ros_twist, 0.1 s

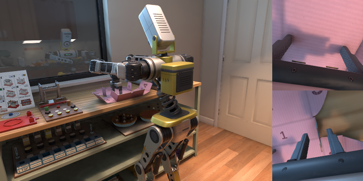R 615 -118 98, 17 1 -98, -1 -100 -1, 40. L 503 76 15, 0 -5 -100, -100 1 0, 109. Base. Camera -765 779 453, 79 -55 -27, -58 -81 -4

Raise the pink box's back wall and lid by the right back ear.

right_twist: {linear: {x: 0.006, y: 0.000, z: -0.078}, angular: {x: 0.02, y: 0.16, z: -0.01}}
right_gripper: {position: 0.024}
left_twist: {linear: {x: 0.000, y: 0.000, z: 0.000}, angular: {x: 0.00, y: 0.00, z: 0.00}}
left_gripper: {position: 0.110}
cmd_vel: {linear: {x: 0.000, y: 0.000}, angular: {z: 0.00}}
